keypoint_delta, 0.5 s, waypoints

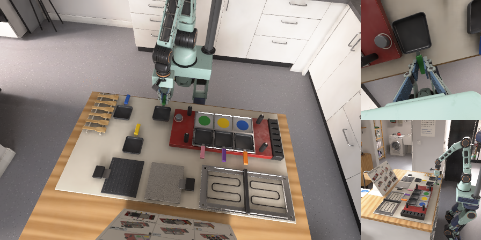R -52 826 701, 0 100 -1, -99 0 13, 17. Base. Camera 892, 3 82 57, 100 -4 0

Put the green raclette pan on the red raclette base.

R605398486492499501508500499 B500500500
